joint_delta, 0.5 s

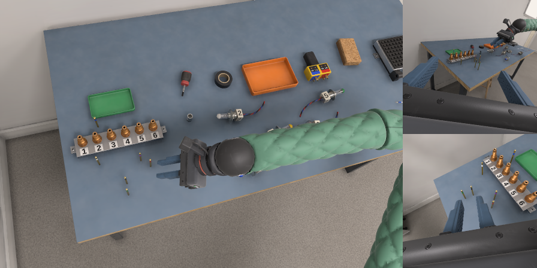R joints -29 108 37 130 -92 37 22, 674 -302 177, 62 44 -65, 60 -80 2, 24. L joints 49 46 -25 110 119 -55 140, 755 177 244, 19 -98 -7, -98 -18 -5, 110. Torso joints 448. Camera 524 -105 998, 15 -38 -91, -79 -60 12

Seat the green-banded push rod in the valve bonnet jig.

R384611514473400392610500 L501501500502500501502500 T499
